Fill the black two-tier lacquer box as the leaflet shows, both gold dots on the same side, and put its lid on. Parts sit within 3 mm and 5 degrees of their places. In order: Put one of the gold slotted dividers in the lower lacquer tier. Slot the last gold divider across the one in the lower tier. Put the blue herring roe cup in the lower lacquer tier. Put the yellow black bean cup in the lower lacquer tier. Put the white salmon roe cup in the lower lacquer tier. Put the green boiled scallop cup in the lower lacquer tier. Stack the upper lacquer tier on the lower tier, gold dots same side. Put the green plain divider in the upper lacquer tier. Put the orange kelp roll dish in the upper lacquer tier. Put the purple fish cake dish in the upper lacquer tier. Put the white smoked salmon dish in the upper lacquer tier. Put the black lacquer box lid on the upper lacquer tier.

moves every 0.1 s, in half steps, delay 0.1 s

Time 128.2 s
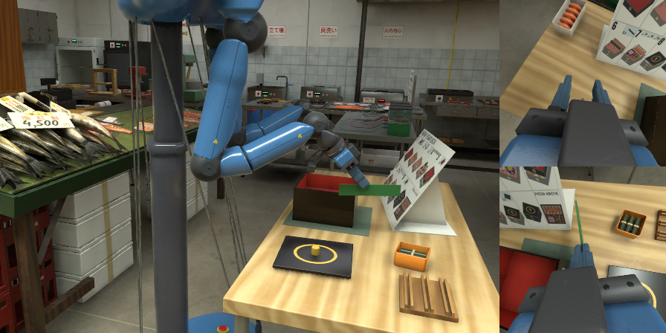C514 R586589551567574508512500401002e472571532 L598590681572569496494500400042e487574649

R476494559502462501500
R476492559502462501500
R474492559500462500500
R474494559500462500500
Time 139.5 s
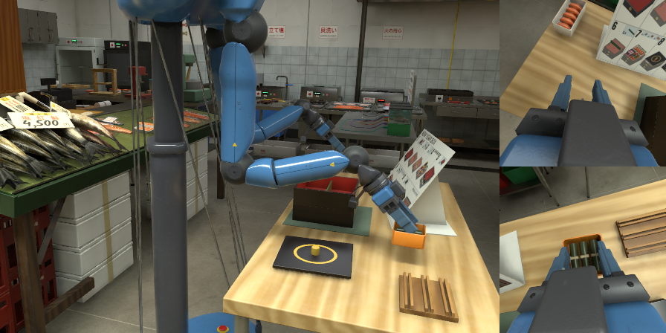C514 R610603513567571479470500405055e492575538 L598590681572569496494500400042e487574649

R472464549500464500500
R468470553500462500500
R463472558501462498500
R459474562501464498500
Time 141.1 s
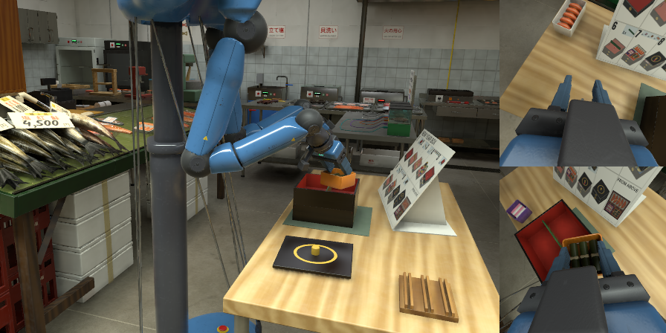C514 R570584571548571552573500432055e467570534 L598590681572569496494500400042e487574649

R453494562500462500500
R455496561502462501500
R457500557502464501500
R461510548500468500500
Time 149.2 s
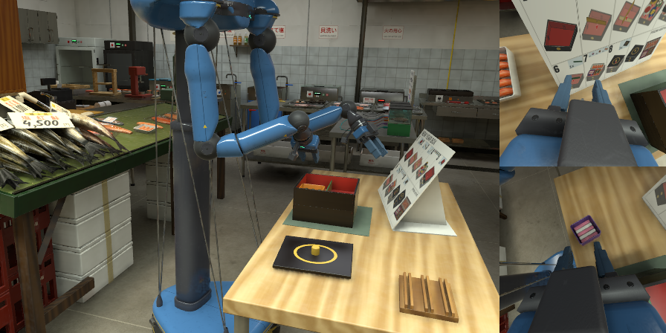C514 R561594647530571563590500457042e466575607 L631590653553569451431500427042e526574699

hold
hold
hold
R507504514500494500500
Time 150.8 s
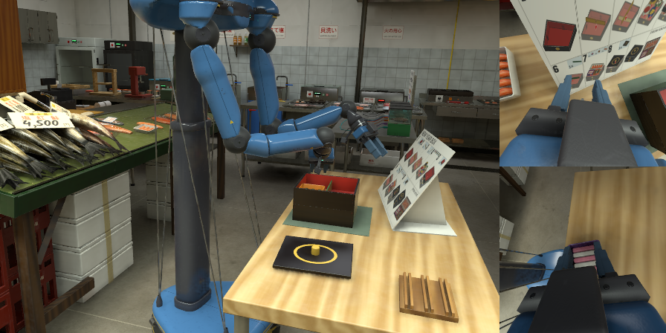C514 R573610670506571571600500492042e491570613 L631590653553569451431500427042e526574699

hold
hold
hold
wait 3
R498510499
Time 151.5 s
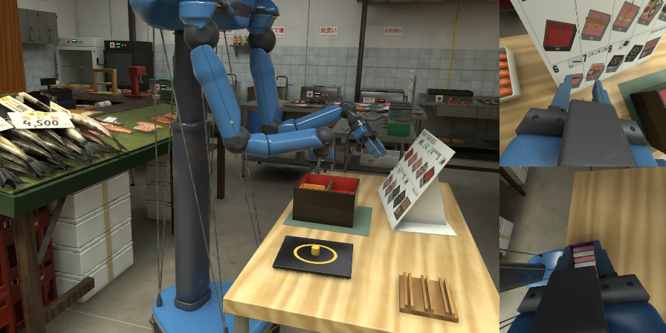C514 R573610670506571570600500492042e491570613 L631590653553569451431500427042e526574699

R497524496500498500500
R499532497
R501534498
R500528500
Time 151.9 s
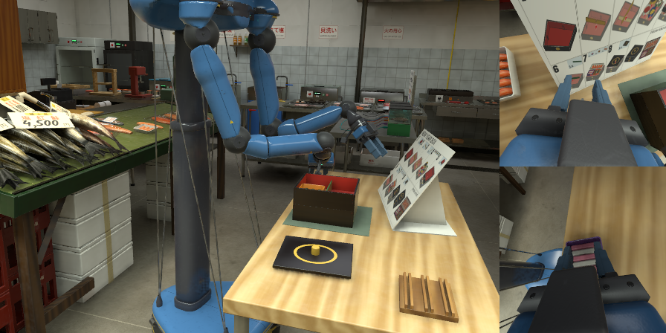C514 R573617670505571571600500493042e491570613 L631590653553569451431500427042e526574699

R500520500500502500516
hold
hold
R500500500
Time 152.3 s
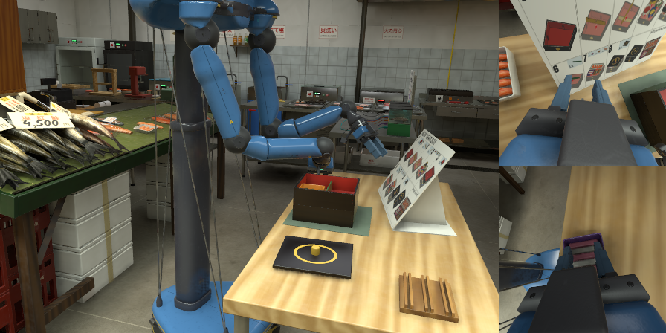C514 R573620670506571571600500492042e491570613 L631590653553569451431500427042e526574699

hold
hold
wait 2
R500484500
R501466498
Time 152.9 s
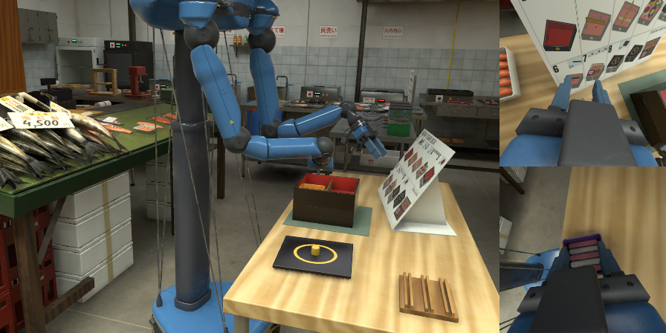C514 R573619670505571571600500492055e491570613 L631590653553569451431500427042e526574699

R501444494500508500500
R500432487500520500500
R497434479501528498500
R498444472501534498500
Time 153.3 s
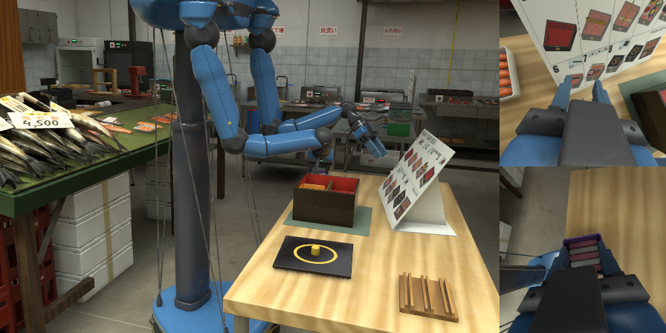C514 R573607667513571569598500482055e486572611 L631590653553569451431500427042e526574699

R498456468500536500500
R499464466500538500500
R499472464502538501500
R498476462502536501500
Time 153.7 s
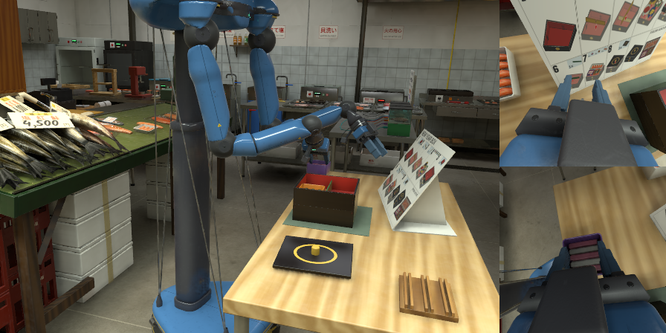C514 R572598660532571563589500455055e476574609 L631590653553569451431500427042e526574699

R496476458500536500500
R494474457500538500500
R495476455500538500500
R496476454500536500500
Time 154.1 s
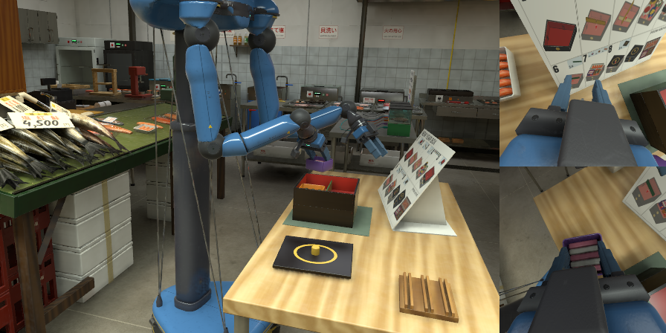C514 R572593651548571551573500431055e467575608 L631590653553569451431500427042e526574699

R494478453500536500500
R492480452500536500500
R492482452501538498500
R491484449501538498500
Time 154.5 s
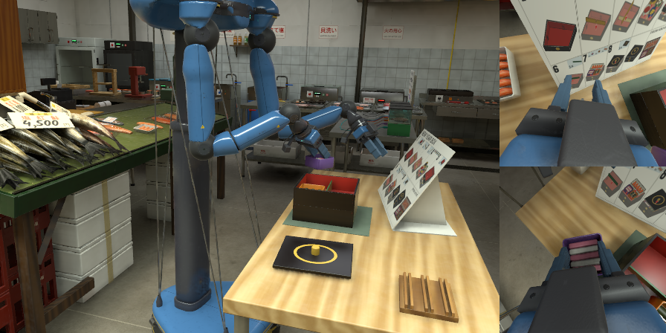C514 R570588640561571536551500414055e460575607 L631590653553569451431500427042e526574699

R490484451500536500500
R491486449498536499500
R490488451498538499500
R490490451500538500500
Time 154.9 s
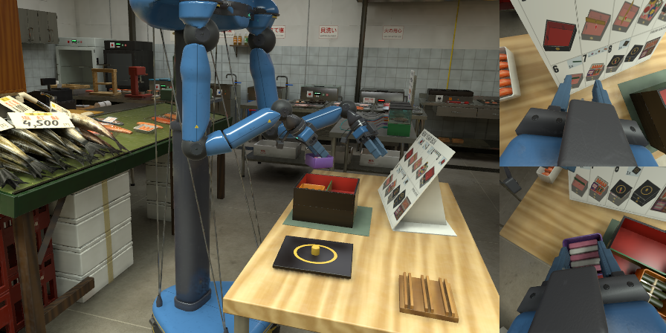C514 R568585629569571517525500403055e455575606 L631590653553569451431500427042e526574699

R490492451500538500500
R490494451500536500500
R489494453500536500500
R489498453500536500500
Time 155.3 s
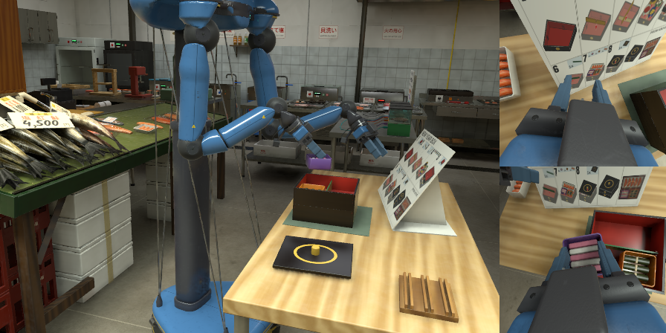C514 R566584618571571497496500400055e453575605 L631590653553569451431500427042e526574699

R489506457500534500500
R490512464500530500500
R493518477500520500500
R496522489500510500500
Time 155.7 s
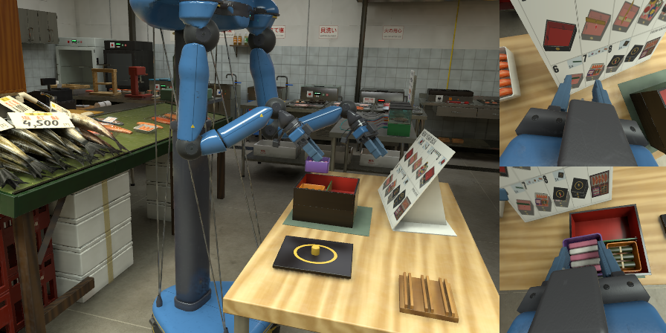C514 R564586609568571481472500404055e451574605 L631590653553569451431500427042e526574699

R497516496
hold
hold
hold
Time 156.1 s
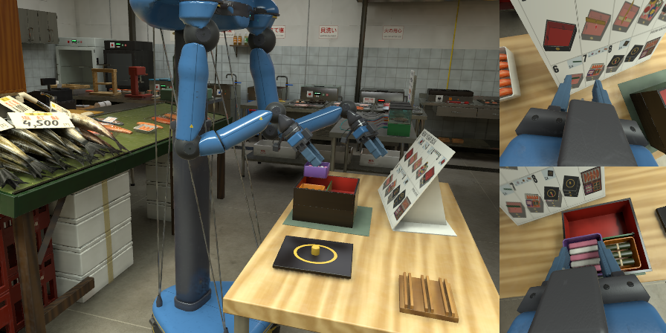C514 R564588608568571479470500405055e451574604 L631590653553569451431500427042e526574699

hold
R499510502
R499522502
R499532502
R499538502
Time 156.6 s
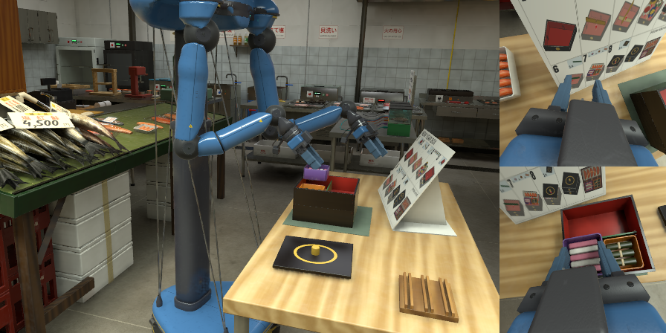C514 R564593608568571479470500405055e449574604 L631590653553569451431500427042e526574699

R499540502
R500538500
R498530499
R498524499
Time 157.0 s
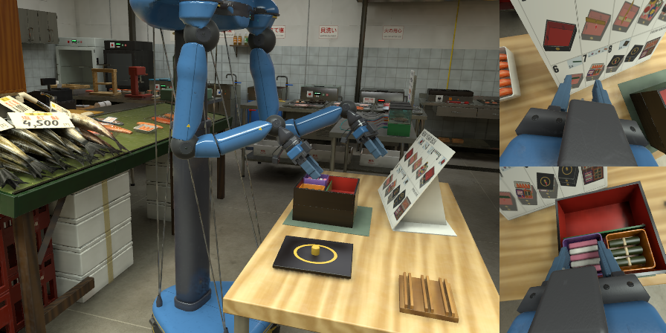C514 R564601608568571479470500405055e447574604 L631590653553569451431500427042e526574699

R499516502
R499508502498502499500
R500502500
hold
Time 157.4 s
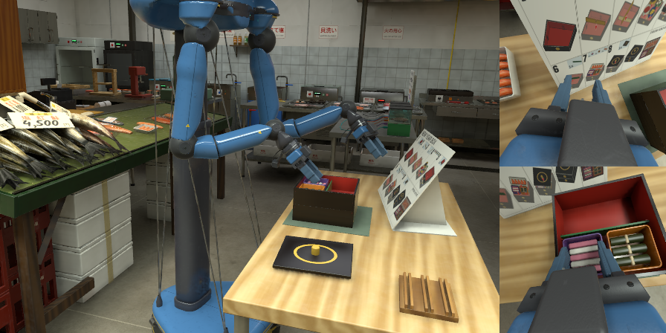C514 R564603609568570478469500405055e447574603 L631590653553569451431500427042e526574699

hold
R500502500500500500490
hold
hold
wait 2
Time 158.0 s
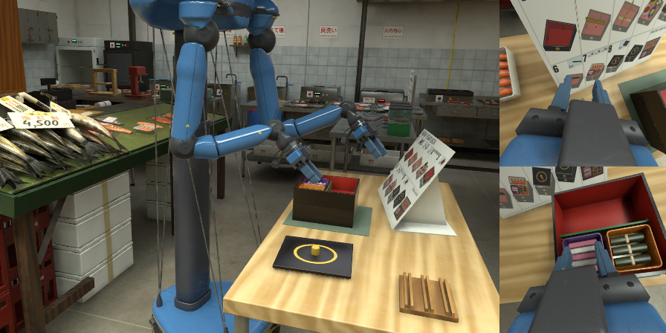C514 R564604609568570478469500405045e447574603 L631590653553569451431500427042e526574699

hold
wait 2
R500482500 L511504510500498500500
R500466496 L525510521500496500500
R502462477500498500500 L541512540500490500500
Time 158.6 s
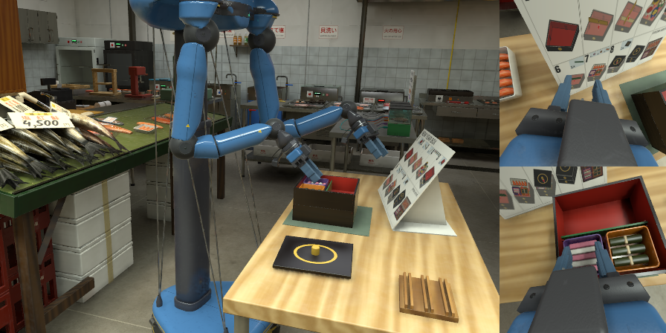C514 R564600608568570478469500405045e447574604 L634591655553569451433500426042e527574699

R504466451500498500497 L552514554498486499500
R505476425500498500500 L558516568499482497500
R505486407 L560518578499478497500
R506492399498498499500 L567520578498476499500
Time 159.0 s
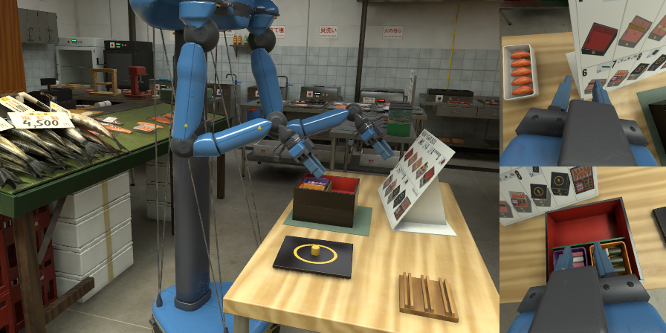C514 R565595593568571480471500404042e447574607 L646595669560568458443500418042e533573700

R507494397498496499500 L573520575500474500500
R506498399 L576522568501476498500
R506502399498498499500 L581524563501478498500
R506504399498498499500 L583526558501480498500
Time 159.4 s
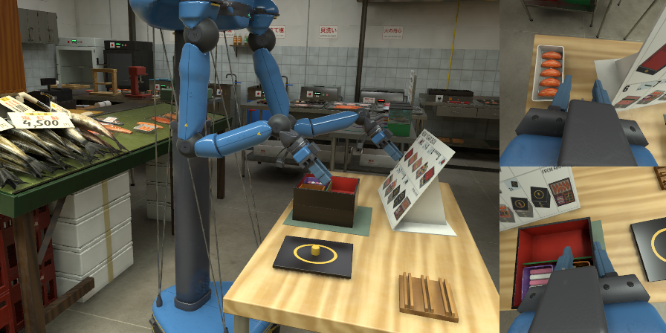C514 R566594571569570481474500403042e454575610 L663600684567568469458500409042e544569702

R506506399500498500500 L581526552501482498500
R506510399500498500500 L571526545501486498500
R507512401498498499500 L557526538500488500500
R506514414498498499500 L535528524500492500500
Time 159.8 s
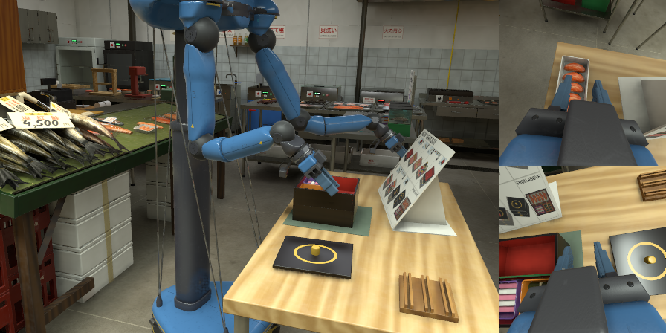C514 R568597548570569483476500403042e464575605 L679606695570567476468500405042e558563704

R506514427500498500500 L515524510
R503514448 L503514504
R501514470
R500508487 L500500500
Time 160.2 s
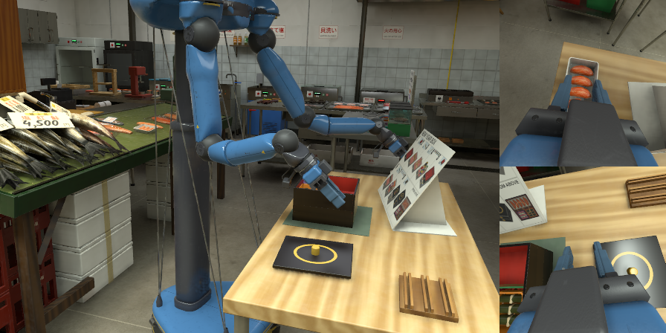C514 R569600536570569484477500403042e470574599 L681610696571567477469500405042e560562705

hold
hold
hold
R500500500
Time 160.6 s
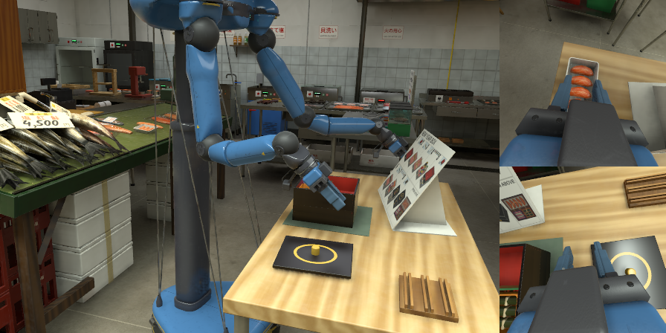C514 R569600536570569484477500403042e470574599 L681610696571567477469500405042e560561705

hold
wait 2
L498510499
L498524499
L501532498
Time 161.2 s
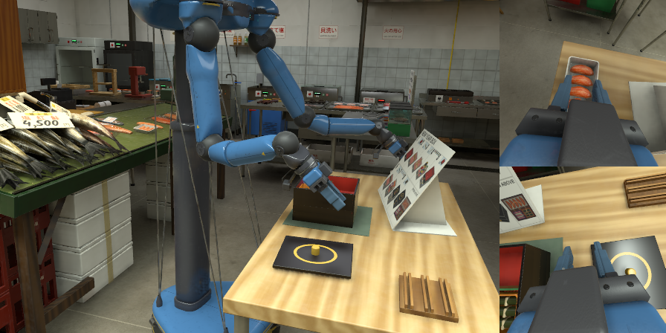C514 R569600536570569484477500403042e470574599 L681613696571567477469500405042e560561705

L501534498
L500528500
L499520502500498500516
L499510502
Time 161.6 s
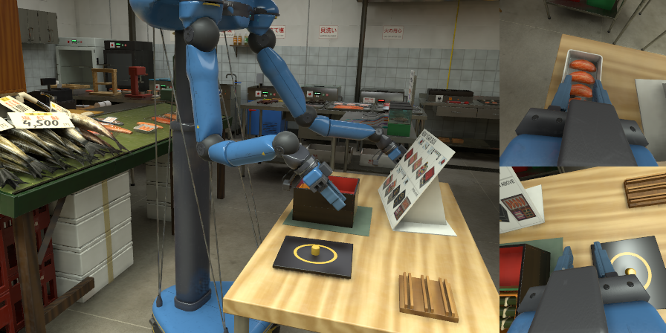C514 R569600536570569484477500403042e470574599 L681619696571567478470500405042e562560705

hold
hold
hold
hold
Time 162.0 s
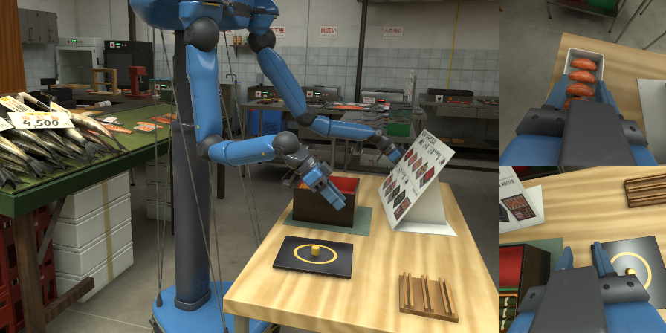C514 R569600536570569484477500403042e470574599 L681619696571567478470500405055e562560705

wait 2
L498484499
L496466500500502500500
L483444503499504497500
L463432504499508497500
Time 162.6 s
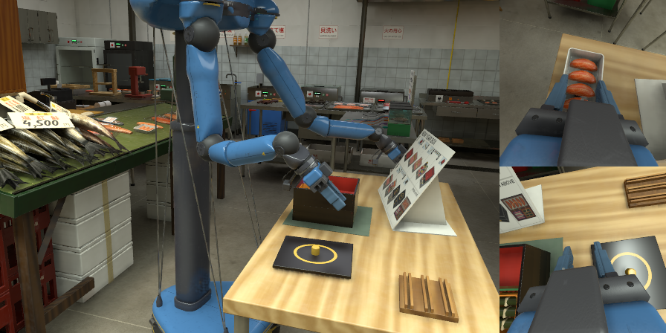C514 R569600536570570484477500403042e470574599 L680615696570567477469500405055e558562705

L436430505500516500500
L416434504500522500500
L405446494499528497500
L403456485499532497500
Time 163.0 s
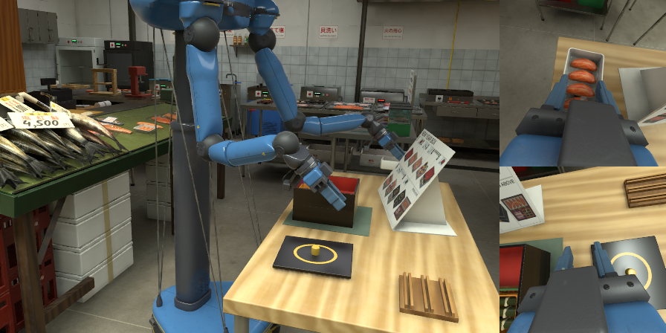C514 R569600536570569484477500403042e470574599 L665601697567567468457500410055e544569706

L400462472500534500500
L401464461500536500500
L403468447499538497500
L409472436499538497500
